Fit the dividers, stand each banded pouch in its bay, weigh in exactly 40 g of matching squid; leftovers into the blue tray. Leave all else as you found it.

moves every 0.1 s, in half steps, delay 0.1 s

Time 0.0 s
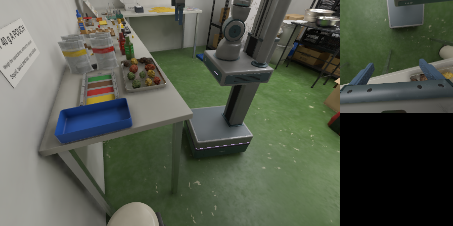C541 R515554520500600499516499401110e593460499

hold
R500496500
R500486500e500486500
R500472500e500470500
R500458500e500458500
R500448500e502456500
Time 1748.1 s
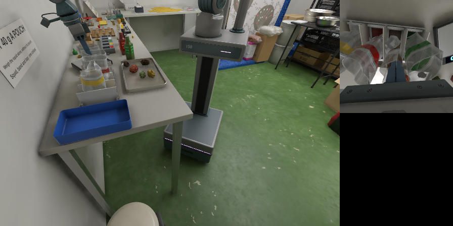C541 R412567421515599509448500586000e484480441

R482512495507496491500
R485510496507496491500
R490506498
hold
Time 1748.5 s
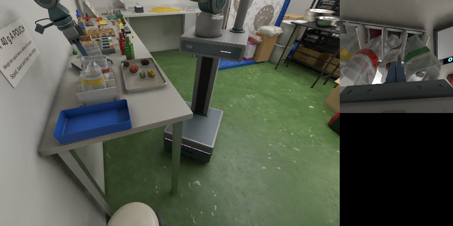C541 R409569420521597514446499584000e478492441

hold
hold
hold
hold
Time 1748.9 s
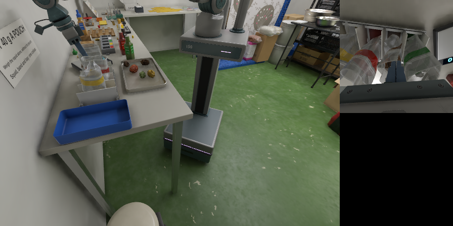C541 R409569420521597514446500584000e477494441

hold
hold
hold
hold
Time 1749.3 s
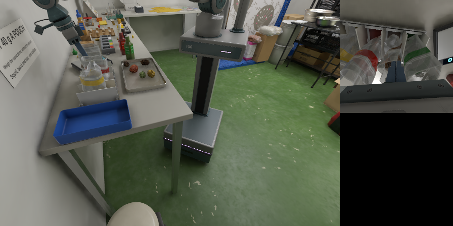C541 R409569420521597514446500584000e477494441

hold
hold
hold
hold
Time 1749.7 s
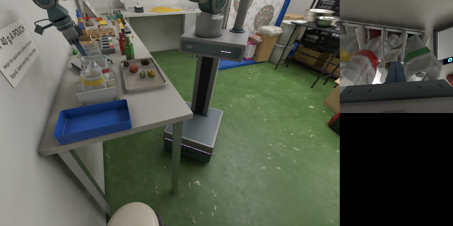C541 R409569420521597514446500584000e477494441

hold
hold
hold
hold
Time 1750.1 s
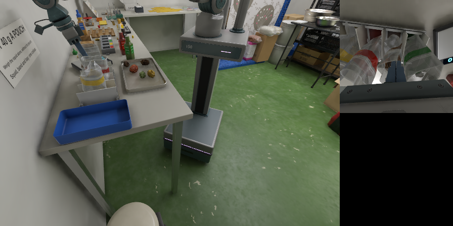C541 R409569420521597514446500584000e477494441

hold
hold
hold
hold
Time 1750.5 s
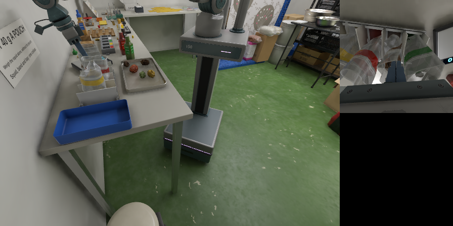C541 R409569420521597514446500584000e477494441

hold
hold
hold
hold
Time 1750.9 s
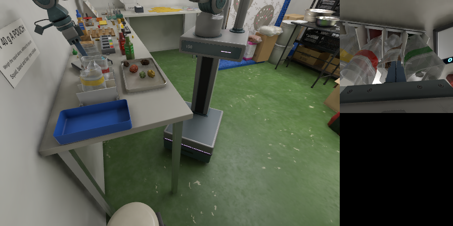C541 R409569420521597514446500584000e477494441

hold
hold
hold
hold
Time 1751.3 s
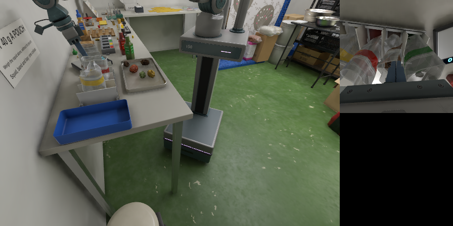C541 R409569420521597514446500584000e477494441

hold
hold
hold
hold
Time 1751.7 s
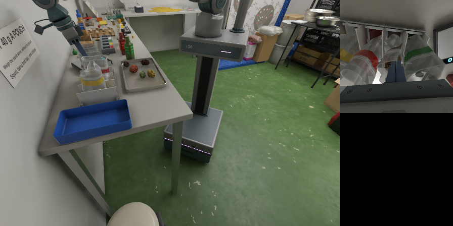C541 R409569420521597514446500584000e477494441

hold
hold
hold
hold
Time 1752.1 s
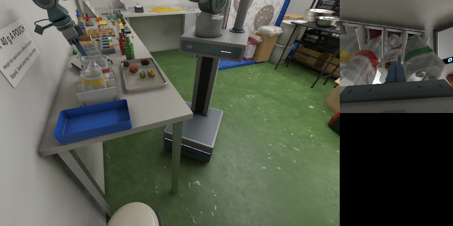C541 R409569420521597514446500584000e477494441

hold
hold
hold
hold
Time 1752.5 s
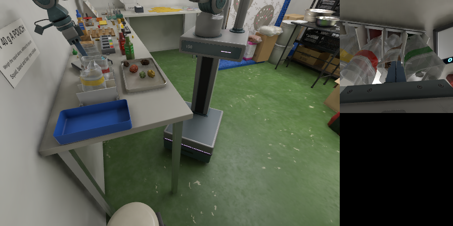C541 R409569420521597514446500584000e477494441

hold
hold
hold
hold
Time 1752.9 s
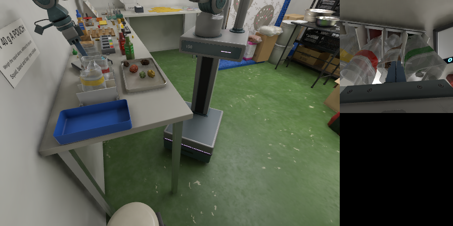C541 R409569420521597514446500584000e477494441

hold
hold
hold
hold
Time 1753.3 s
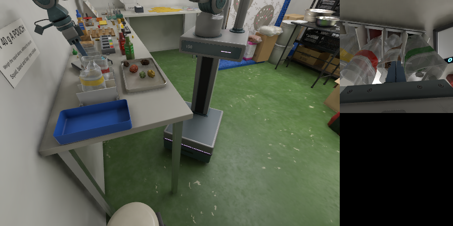C541 R409569420521597514446500584000e477494441

hold
hold
hold
hold
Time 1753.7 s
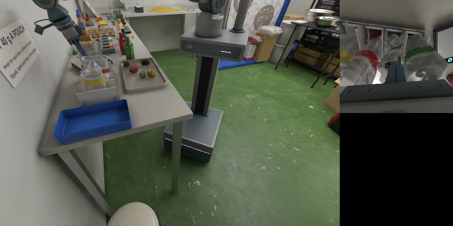C541 R409569420521597514446500584000e477494441

hold
hold
hold
hold
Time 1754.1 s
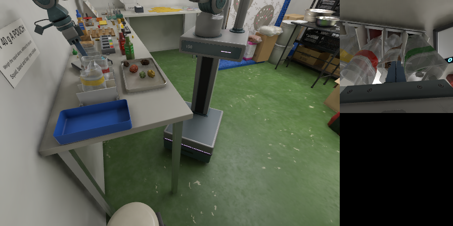C541 R409569420521597514446500584000e477494441

R497506499
R497512497500500500513
R497512499
hold
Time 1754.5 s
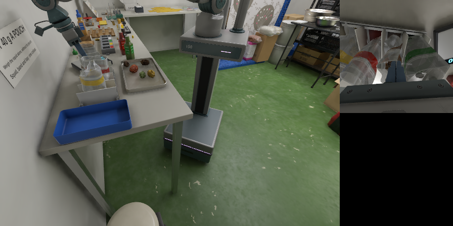C541 R408570420521597514446500584000e476496441

hold
hold
hold
hold
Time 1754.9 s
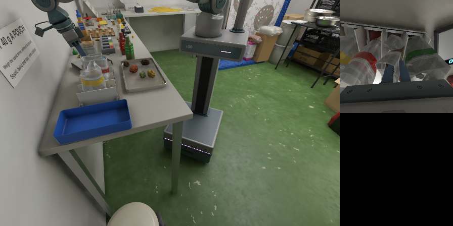C541 R408571420521597514446500584014e476496441

hold
hold
hold
hold
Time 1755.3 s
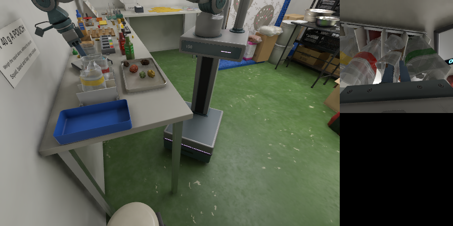C541 R408571420521597514446500584014e476496441

hold
hold
hold
hold
hold
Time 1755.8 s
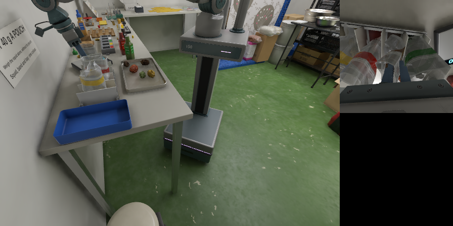C541 R408571420521597514446500584014e476496441

hold
hold
hold
hold
hold
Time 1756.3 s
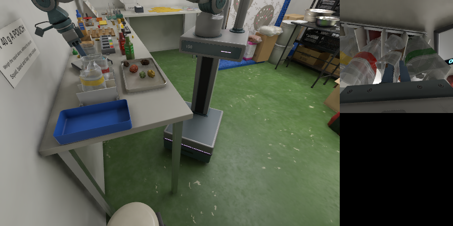C541 R408571420521597514446500584014e476496441

hold
hold
hold
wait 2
R504498498498500501500
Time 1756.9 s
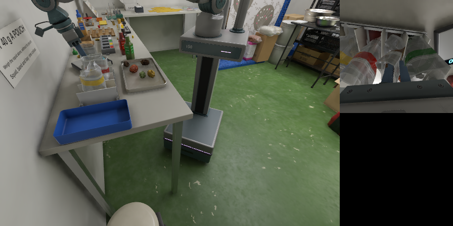C541 R408571420521597514446500584014e476496441

R510498498497500503500
R514498498
R515498500497500503500
R509500500499500503500
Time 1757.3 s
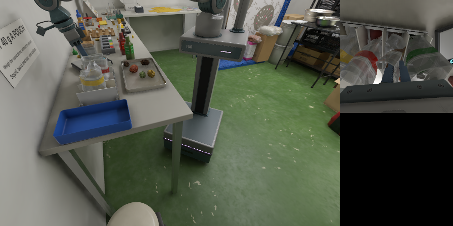C541 R410571419520597513446500584014e478492441

hold
hold
hold
hold
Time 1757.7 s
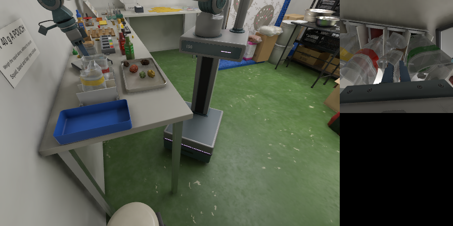C541 R411571419518598512446500584014e480489440

hold
hold
hold
hold
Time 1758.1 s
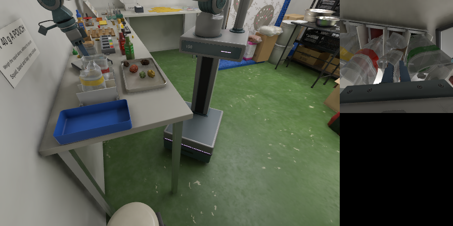C541 R411571419518598512446500584014e480489440

hold
hold
hold
hold
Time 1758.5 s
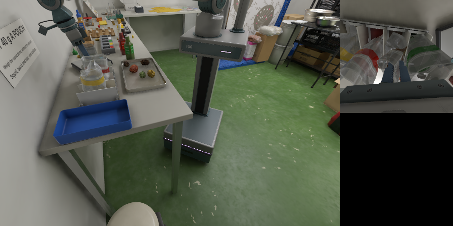C541 R411571419518598512446500584014e480489440

hold
hold
hold
hold
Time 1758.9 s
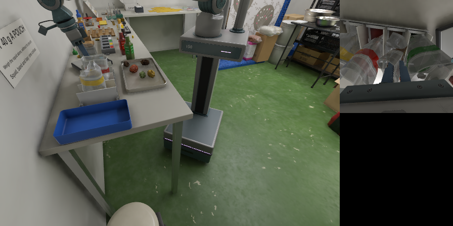C541 R411571419518598512446500584014e480489440

hold
hold
hold
hold
